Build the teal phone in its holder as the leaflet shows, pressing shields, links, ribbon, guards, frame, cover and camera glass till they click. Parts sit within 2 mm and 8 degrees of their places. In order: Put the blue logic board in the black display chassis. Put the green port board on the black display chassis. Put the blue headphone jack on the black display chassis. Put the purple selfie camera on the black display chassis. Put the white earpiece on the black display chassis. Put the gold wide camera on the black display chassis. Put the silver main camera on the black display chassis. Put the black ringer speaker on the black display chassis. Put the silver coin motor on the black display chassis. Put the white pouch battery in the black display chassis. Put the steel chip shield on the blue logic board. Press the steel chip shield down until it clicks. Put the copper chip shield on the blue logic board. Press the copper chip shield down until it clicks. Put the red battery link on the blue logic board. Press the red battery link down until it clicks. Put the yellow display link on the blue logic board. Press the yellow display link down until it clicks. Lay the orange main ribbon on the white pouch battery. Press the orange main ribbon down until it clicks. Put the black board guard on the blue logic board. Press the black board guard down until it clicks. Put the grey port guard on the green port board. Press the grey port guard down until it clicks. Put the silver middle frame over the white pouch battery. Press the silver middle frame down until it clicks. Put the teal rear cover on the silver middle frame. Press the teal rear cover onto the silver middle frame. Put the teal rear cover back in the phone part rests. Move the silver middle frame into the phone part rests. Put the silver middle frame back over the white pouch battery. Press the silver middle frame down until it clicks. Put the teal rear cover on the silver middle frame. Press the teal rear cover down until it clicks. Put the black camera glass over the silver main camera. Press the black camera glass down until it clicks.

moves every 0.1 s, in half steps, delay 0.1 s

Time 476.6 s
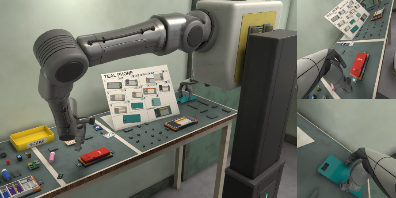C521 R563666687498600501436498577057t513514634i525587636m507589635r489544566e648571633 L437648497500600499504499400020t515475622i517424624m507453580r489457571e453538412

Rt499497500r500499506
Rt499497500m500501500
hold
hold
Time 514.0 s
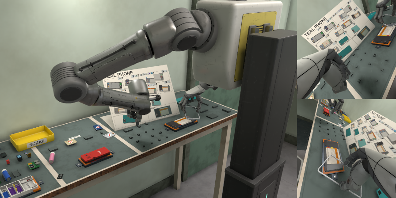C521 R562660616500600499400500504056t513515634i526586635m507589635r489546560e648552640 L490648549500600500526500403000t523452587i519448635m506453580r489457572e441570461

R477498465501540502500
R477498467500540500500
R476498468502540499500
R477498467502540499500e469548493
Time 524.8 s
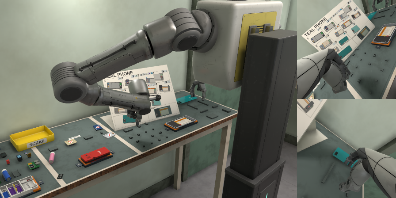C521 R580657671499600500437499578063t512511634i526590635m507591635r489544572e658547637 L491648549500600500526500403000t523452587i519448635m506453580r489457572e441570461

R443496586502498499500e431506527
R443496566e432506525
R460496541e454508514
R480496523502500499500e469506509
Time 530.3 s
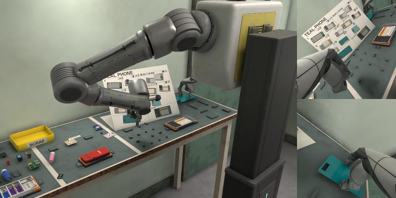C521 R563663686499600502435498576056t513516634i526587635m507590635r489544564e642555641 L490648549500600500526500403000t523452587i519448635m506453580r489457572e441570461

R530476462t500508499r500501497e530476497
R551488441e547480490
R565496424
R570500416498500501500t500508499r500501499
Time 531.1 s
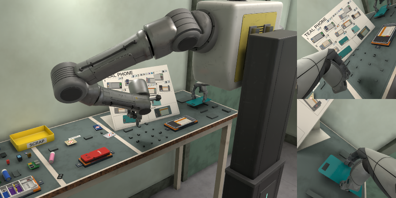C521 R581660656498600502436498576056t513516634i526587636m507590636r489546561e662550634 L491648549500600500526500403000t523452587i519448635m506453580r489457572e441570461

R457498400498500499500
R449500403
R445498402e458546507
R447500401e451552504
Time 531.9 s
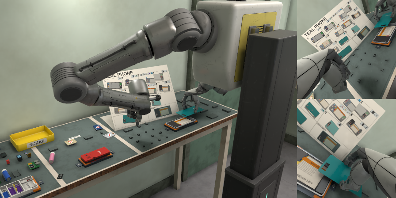C521 R560660617499600501436499577056t513516634i526587636m507590636r489546561e646569635 L490648549500600500526500403000t523452587i519448635m506453580r489457572e441570461

R447500401499502498500e430570482
R455500415e438562481
R466500435e454546485
R479502460
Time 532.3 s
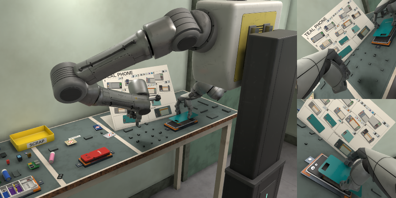C521 R550660600500600501436499577056t513516634i526587636m507590636r489546561e634582631 L490648549500600500526500403000t523452587i519448635m506453580r489457572e441570461

R489502478
R495504489
hold
R501502498
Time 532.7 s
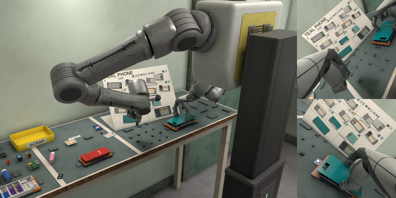C521 R548661597500600500436499577056t513516634i526587636m507590636r489546561e631585629 L490648549500600500526500403000t523452587i519448635m506453580r489457572e441570461

hold
hold
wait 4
R501502498501498502500
R499506496
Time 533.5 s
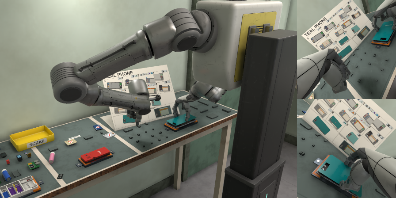C521 R548661597499600500436499577056t513516634i526587636m507590636r489546561e632585629 L490648549500600500526500403000t523452587i519448635m506453580r489457572e441570461

R499508496501498502500
R499508498
R502508499
R502506499
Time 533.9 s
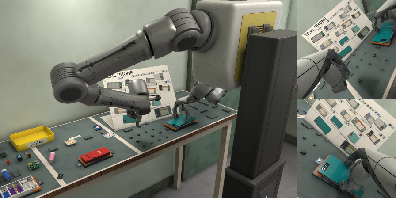C521 R548663597499600501435499576056t513516634i526587636m507590636r489546561e632586629 L490648549500600500526500403000t523452587i519448635m506453580r489457572e441570461

hold
R501500498t500508499r500501500
Rt500505500i500498500m500496500r500500502
Rt499500500i500501500m500498500r500499506
R502500499t499496500i500502500m500500499r500496508
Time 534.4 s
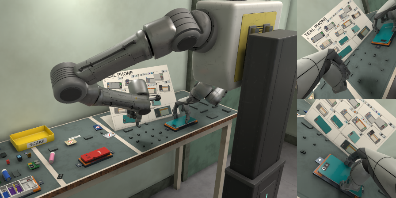C521 R548663597498600501435498576056t513516634i526587636m507590636r489546563e632586628 L490648549500600500526500403000t523452587i519448635m506453580r489457572e441570461

Rt499495500i500503500r500497508
Rt499495500r500499505
Rt499495500i500501500m500500501
Rm500500501r500501501
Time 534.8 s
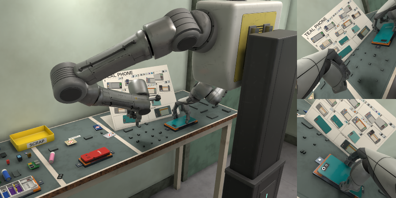C521 R548664597499600501435499576061t512513634i526590636m507590635r489543571e632586628 L490648549500600500526500403000t523452587i519448635m506453580r489457572e441570461

hold
R502496499t500497500
R502492499500502500500t500501500i500498500m500498500
R500492500500510500500t501505500i500495500m500495500
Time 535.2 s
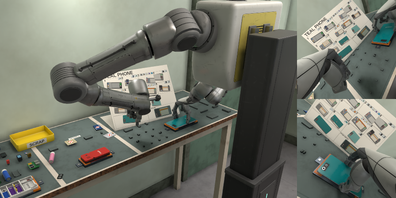C521 R548663597499600501436499577063t512510634i526590636m507590636r489544571e632586628 L490648549500600500526500403000t523452587i519448635m506453580r489457572e441570461

R499494498500516500500t501505500m500495500
R499496498502514499500t501505500i500495500m500495500
R502498499502506499500t501504500
R502498499t501504500
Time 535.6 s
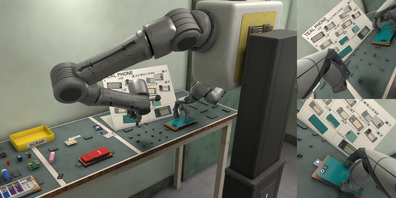C521 R548662597499600501442499582051t513516634i526584636m507584636r489544571e631589627 L490648549500600500526500403000t523452587i519448635m506453580r489457572e441570461

Ri500498500m500497500
Rt500501500i500499500m500499500
Rt500501500
Rm500501500
R501502498e495498504
R501506498e494500502
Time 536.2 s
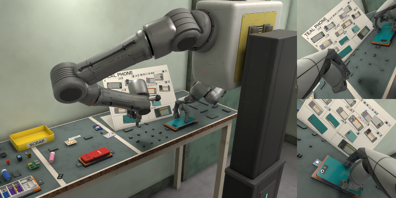C521 R548662597499600501442498582047t513519634i526582636m507582636r489544571e631588627 L490648549500600500526500403000t523452587i519448635m506453580r489457572e441570461

R501508498e496502499
R501508498e499502498
R503510497e499504496
R503514497e499506496
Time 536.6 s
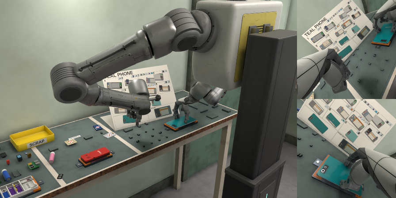C521 R548663597499600501442499582047t513519634i526582636m507583635r489544571e630588627 L490648549500600500526500403000t523452587i519448635m506453580r489457572e441570461

R503518497e499508496
R505520496e500508494
R505522496e501510491
R505524496e501512491
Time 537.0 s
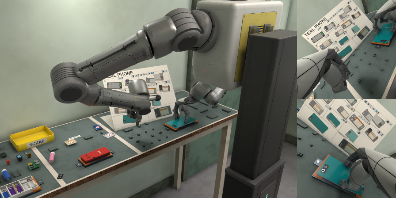C521 R548663597499600501442499581047t514519634i526583636m507583635r489544571e630588627 L490648549500600500526500403000t523452587i519448635m506453580r489457572e441570461

R505526496t500499501e500512492
R505524496
R505520496
R504516499m500499500
R504512499
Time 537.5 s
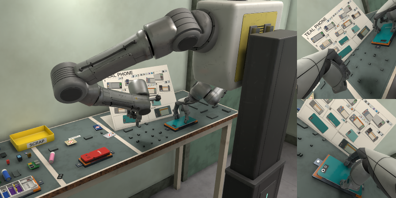C521 R548663597499600500442499581047t514520634i526583636m507583635r489544571e630588627 L490648549500600500526500403000t523452587i519448635m506453580r489457572e441570461

R504508499
R503502497t500499501m500499500
R501498498
R502494499t500498501
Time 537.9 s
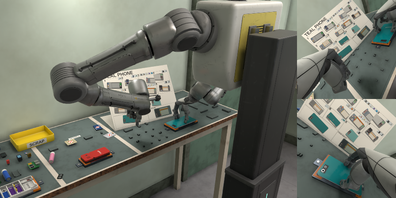C521 R548663597499600501442499581046t513520635i526582636m507582635r489544571e630589627 L490648549500600500526500403000t523452587i519448635m506453580r489457572e441570461

R502492499
Rt500500499m500501500
hold
hold
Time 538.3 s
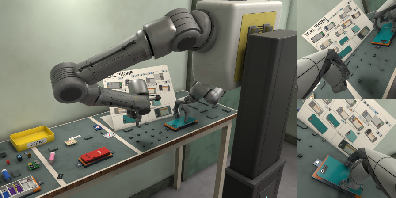C521 R548662597499600501442499582048t513518635i526582636m507582635r489544571e631588627 L490648549500600500526500403000t523452587i519448635m506453580r489457572e441570461

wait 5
R502500499
hold
hold
hold
R495496512494492495500
R490494522489486493500e491458532
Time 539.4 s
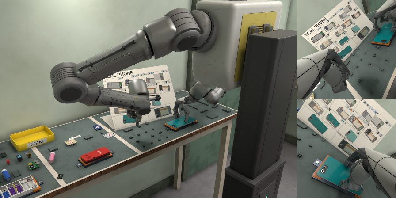C521 R548663597499600501442499581048t513519634i526582636m507583635r489544571e631587628 L490648549500600500526500403000t523452587i519448635m506453580r489457572e441570461

R490496522492488494500
R493502512
R499508502
R502508499
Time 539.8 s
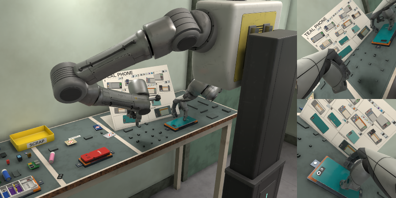C521 R546663601503600496437505577048t513519634i526582636m507583635r489544571e629583631 L490648549500600500526500403000t523452587i519448635m506453580r489457572e441570461

R505506496
R505502494
R506500492
R506500492
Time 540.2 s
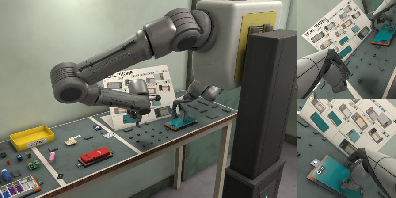C521 R546664600503600496437505577048t513519634i526582636m507583635r489544571e630584630 L490648549500600500526500403000t523452587i519448635m506453580r489457572e441570461

hold
R503498497
hold
hold
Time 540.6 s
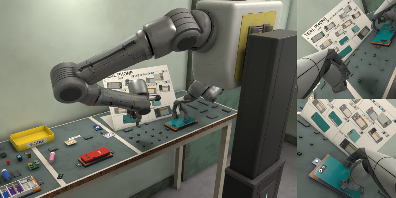C521 R547664600503600496437505577048t513519634i526583636m507583635r489544571e630584630 L490648549500600500526500403000t523452587i519448635m506453580r489457572e441570461

Rm500499500
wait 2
R503500497
hold
R505502494
Ri500499499
Rm500498500
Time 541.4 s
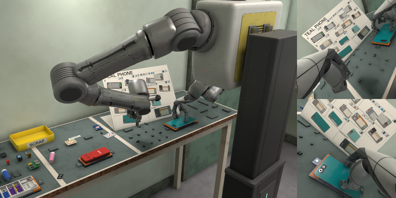C521 R547664599503600497437504577048t513519634i526584636m507584635r489544571e631584630 L490648549500600500526500403000t523452587i519448635m506453580r489457572e441570461

hold
Rm500497500
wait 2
R502500499i500499501m500496500
R499496502
R499488502
R500480500
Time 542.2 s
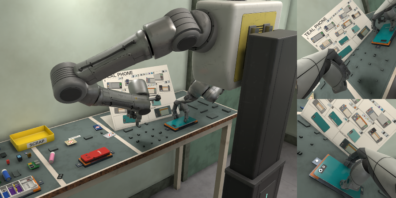C521 R547663600503600496437505577047t513519634i526582636m507582636r489544571e630584630 L490648549500600500526500403000t523452587i519448635m506453580r489457572e441570461

R502472499m500500499
R503470497i500501500m500502500e497484511
R503480497
hold
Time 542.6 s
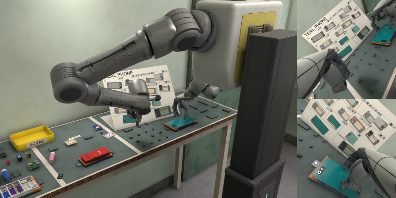C521 R547658599503600496437505577047t513519634i526582636m507581635r489544571e630582632 L490648549500600500526500403000t523452587i519448635m506453580r489457572e441570461

R502498499
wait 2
Lt499500508i499491502
Lt496508531i498471504
Lt490533546i497452502
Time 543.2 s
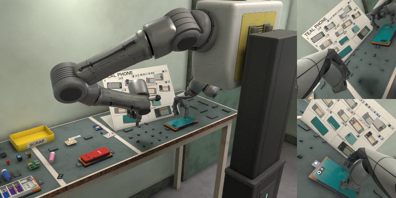C521 R547658599503600496437505577048t513519634i526583636m507582636r489544571e630581632 L490648549500600500526500403000t522452591i518444636m506453580r489457572e441570461

Lt488552537i499450498
Lt491548517i500466496
Lt495530501
Lt498512498
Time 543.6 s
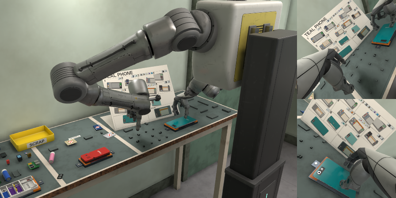C521 R547658599503600496437505577048t513519634i526583636m507582636r489544571e630581632 L490648549500600500526500403065t510503635i516390635m506453580r489457572e441570461

hold
hold
R519496513500496500500 L485502484t501496500i500507501
R538492530500492500500 L466504464500502500500t501492500i500510501
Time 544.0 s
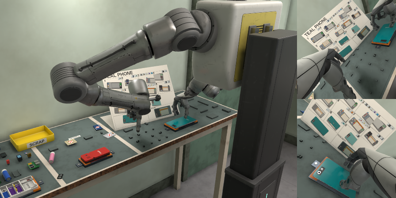C521 R548658600503600496436505577048t513519634i526583636m507582636r489544571e632580632 L489648548501600500526500403071t509509633i516389635m506453580r489457572e441569460

R565490549501488502500e573436521 L443506444501504498500t502490501i500512501
R584488562501484502500e592416520 L428508430501506496500t502490500i500511500
R592486570501482502500e600404511 L422512421t502490500i500511497
R593486572501482502500e597402502 L420510422501504498500t502489496i500511493
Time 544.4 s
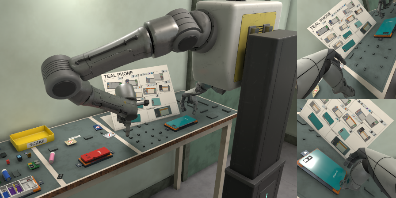C521 R563655612502600497428504570048t513519634i526583636m507582636r489544571e649565635 L476650536502600500523499403050t511496634i517406635m506453580r489457572e441558444

R594488574501482502500e588404494 L417512421501506496500t503489492i500510490
R593488572501482502500e579410486 L417512421501506496500t503490490i500509491
R591486571501484502500 L418512423501504496500t502490492i500509495
R591486573501484502500 L420512422501504496500t502491496i500504498
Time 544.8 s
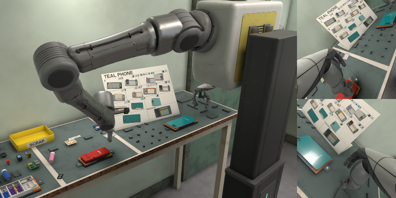C521 R582653627502600498420502560048t513519634i526583636m507582636r489544571e667546632 L458652520505600500519499402030t514482624i517419624m506453580r489457572e444547429

R591486573501482502500 L420512422501506498500i500504499
R587488567501482502500 L423510425501506498500t499501503i501505499m500500499r500500499
R573490553500486500500 L439508437t500487500i503518494m500500497r500500497
R554494540500490500500 L454506453499502498500t499504499i500501500m500499500r500499500
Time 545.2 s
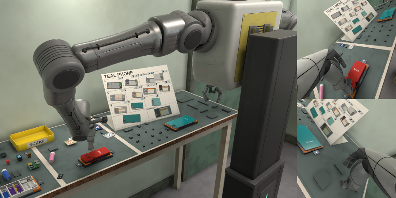C521 R601650641501600499413501549048t513519634i526583636m507582636r489544571e678535626 L442655504507600501515500401014t516473624i519431620m506453578r489457570e450545418

R539494532500492500500e523492480 L464506465499502498500t500502498r500500501e506502492
R537494531500492500500e530504474 L465504469501502498500t499504498e512508486
R536494529500494500500 L459506460501502498500t500498499m500500501e516512483
R539496524500494500500 L442510440499504498500e519514480
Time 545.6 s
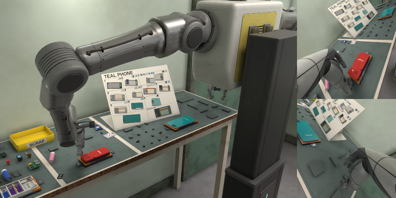C521 R607650647501600499411502545048t513519634i526583636m507582636r489544571e685535620 L435656499509600501514499401022t515477622i517424623m506453580r489457571e453546415

R531494520 L427510426501506498500e513514488
R521494514501498502500 L419510420501506498500e510518493
R509496510 L427512432501504498500e501518504
L447516451499502498500e497520509
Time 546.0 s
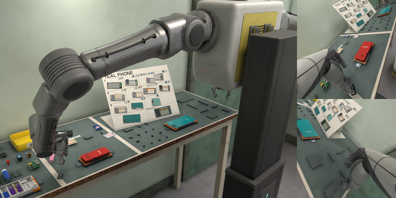C521 R612649650501600499410501543048t513519634i526583636m507582636r489544571e691541612 L419658484512599501510500400021t515475622i517424623m506453581r489457571e455550413

R501498502502500499500 L468514472
L487516485
L498512494
L503506497
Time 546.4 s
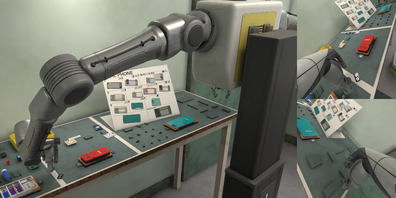C521 R612649650501600500410501543048t513519634i526583636m507582636r489544571e691540613 L415662480512599501509500400021t515475622i517424623m506453581r489457571e455553414

L502502499
hold
hold
hold
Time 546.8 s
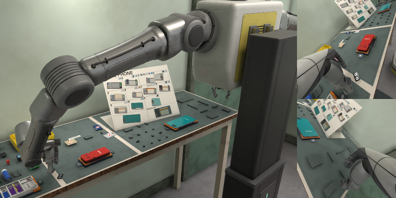C521 R612649650501600500410501543048t513519634i526583636m507582636r489544571e691540613 L415662480512599501509500400021t515475622i517424623m506453581r489457571e455554414

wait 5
L502500499
hold
L504498499
hold
hold
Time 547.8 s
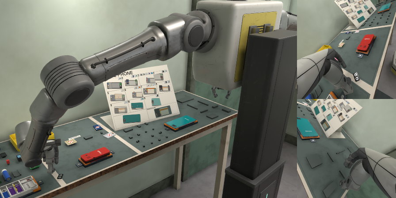C521 R612649650501600500410501543048t513519634i526583636m507582636r489544571e691540613 L415662480512599501509500400021t515475622i517424623m506453581r489457571e455553414

L507506496502502499500
L515518493
L520530492
L522536491
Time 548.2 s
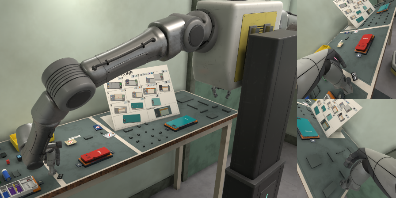C521 R612649650501600500410501543048t513519634i526583636m507582636r489544571e691540613 L417666479512599502508500400021t515475622i517424623m506453581r489457571e456556414

L517532493
L509522495
L501512498
L500506500
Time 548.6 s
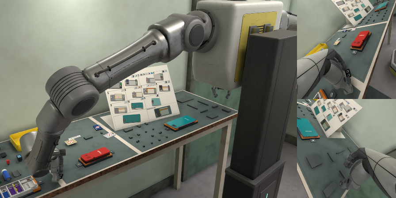C521 R612649650501600500410501543048t513519634i526583636m507582636r489544571e691540613 L419671478512599502508501400021t515475622i517424623m506453581r489457571e458560414

hold
L502500499
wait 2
L501498498t500499500
Lt501495500i501504500
hold
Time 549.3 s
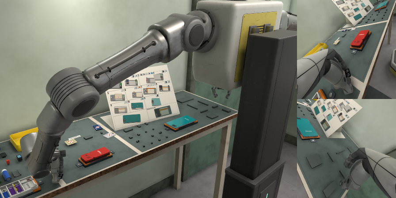C521 R612649650501600500410501543048t513519634i526583636m507582636r489544571e691540613 L419671479512599502508500400019t516474622i517424623m506453580r489457571e458561414

Lt501496500
Lt501496500i500504500
Lt501496501i500504501
Lt501496500
Lt500499500i499500500
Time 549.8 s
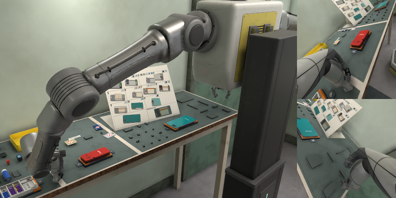C521 R612649650501600500410501543048t513519634i526583636m507582636r489544571e691540613 L419671479512599502508500400011t517468622i518429624m506453580r489457571e458561414

Lt500498499i500502499m500500498r500500498
L502498499m500500497r500500497
L500494500t500497499i500504499m500500496r500500497
L502486499m500500497r500499497
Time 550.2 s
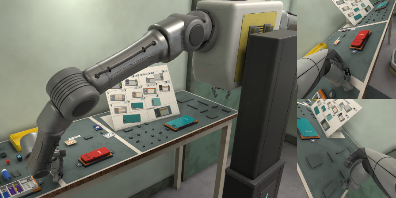C521 R612649650501600500410501543048t513519634i526583636m507582636r489544571e691540613 L419671479512599501509500400011t517468622i518429624m507453577r489457569e458560414

L502480499m500500498
L501472498
L502464499500498500500
L514456510
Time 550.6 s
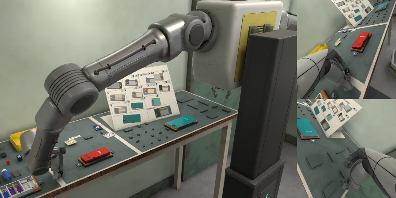C521 R612649650501600500410501543048t513519634i526583636m507582636r489544571e691540613 L419667478512599501509500400011t517468622i518429624m507453576r489456567e457556412

L528452523500496500500
L551464543500492500500
L571482562502488499500
L583494573502486499500
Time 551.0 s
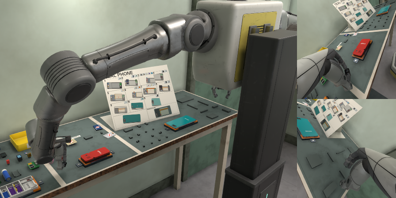C521 R612649650501600500410501543048t513519634i526583636m507582636r489544571e691540613 L427659485512599502513500401011t517468622i518429624m507453576r489456567e457549410

L584498575500488500500
L582498575501488502500
L584500575502488501500
L584498575502486499500
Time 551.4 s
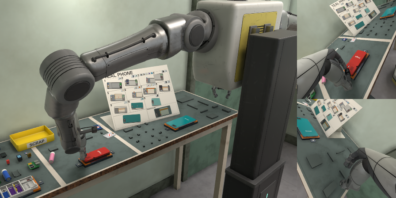C521 R612649650501600500410501543048t513519634i526583636m507582636r489544571e691540613 L444659501511599503522500403011t517468622i518429624m507453576r489456567e455551413

L583498573500486500500
L583498573500488500500e479536546
L583498573500488500500e484548549
L583498573500488500500e492560549
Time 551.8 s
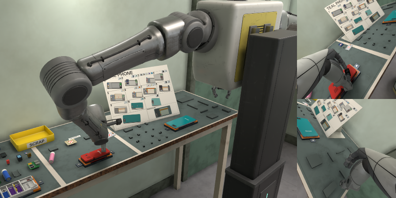C521 R612649650501600500410501543048t513519634i526583636m507582636r489544571e691540613 L461659516511599504532501405011t517468622i518429624m507453576r489456567e452558422

L585500572500486500500e499572552
L583500573500486500500e503578558
L582498575502488501500e511584564
L583498573501488502500e519590568
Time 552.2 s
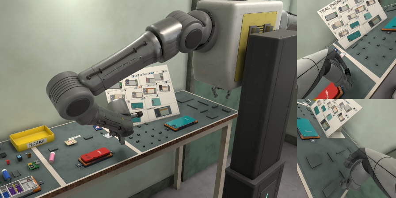C521 R612649650501600500410501543048t513519634i526583636m507582636r489544571e691540613 L478659531510599505541501409011t517468622i518429624m507453576r489456567e452574433

L583498573500486500500e527590573
L583500573500486500500e533590580
L581498574502488501500e540588584
L583498573501488502500e548586588
